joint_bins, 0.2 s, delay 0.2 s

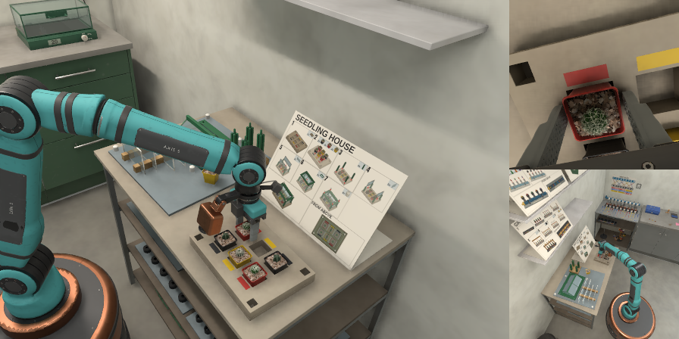R joints 47 11 98 0 71 143, 534 -509 49, 0 0 -100, -18 -98 0, 59. Base. Camera -60 -1062 865, 60 54 -60, 69 -72 4

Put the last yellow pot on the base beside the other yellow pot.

125 124 122 129 136 127 137 128 128 128
